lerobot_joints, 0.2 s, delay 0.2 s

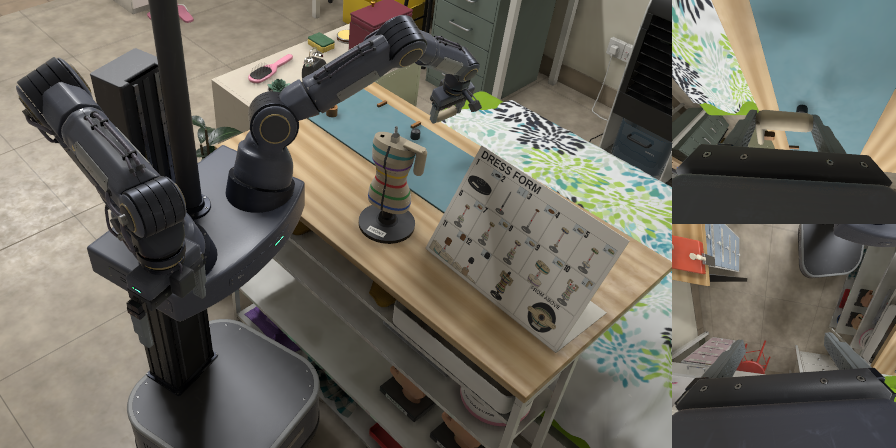R joints 19 -6 2 93 -19 87 -18, 323 -398 433, 0 0 -100, 0 100 0, 110. L joints 40 47 -44 66 5 46 86, 251 756 140, -23 29 -93, -49 -86 -14, 72. Torso joints 582. Base. Camera 926 -892 1320, -39 62 -68, 83 55 3
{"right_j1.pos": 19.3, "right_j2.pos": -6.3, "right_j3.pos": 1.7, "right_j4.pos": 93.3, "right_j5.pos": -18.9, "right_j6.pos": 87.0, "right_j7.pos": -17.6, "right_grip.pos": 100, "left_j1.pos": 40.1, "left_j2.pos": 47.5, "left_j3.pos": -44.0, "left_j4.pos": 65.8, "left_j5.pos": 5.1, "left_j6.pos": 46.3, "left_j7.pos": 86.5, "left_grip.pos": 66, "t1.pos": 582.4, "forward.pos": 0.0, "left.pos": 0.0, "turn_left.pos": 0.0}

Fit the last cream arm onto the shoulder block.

{"right_j1.pos": 19.3, "right_j2.pos": -6.3, "right_j3.pos": 1.7, "right_j4.pos": 93.2, "right_j5.pos": -18.9, "right_j6.pos": 87.0, "right_j7.pos": -17.6, "right_grip.pos": 100, "left_j1.pos": 42.2, "left_j2.pos": 19.5, "left_j3.pos": -31.3, "left_j4.pos": 99.5, "left_j5.pos": 0.9, "left_j6.pos": 14.8, "left_j7.pos": 57.0, "left_grip.pos": 57, "t1.pos": 582.2, "forward.pos": -0.1, "left.pos": 0.0, "turn_left.pos": 0.0}
